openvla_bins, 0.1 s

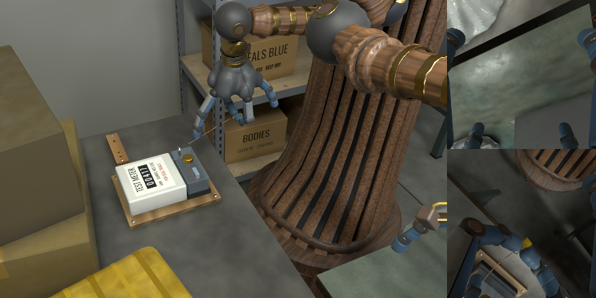R 34 -81 1174, 5 68 73, 48 62 -62, 3, tips 0 -12 161, 115 0 177, -1 11 161, -115 0 177. L 339 189 605, -1 77 64, -71 -46 54, 195, tips 0 110 179, 110 0 179, 0 -110 179, -110 0 179. Camera 793, 1 -77 -64

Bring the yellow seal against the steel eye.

128 129 127 131 128 131 0 128 128 128 128 128 128 129 129 129 128 128 128 128 128 128 128 128 128 255 128 128 128 128 128 128 128 128 128 128 128 128
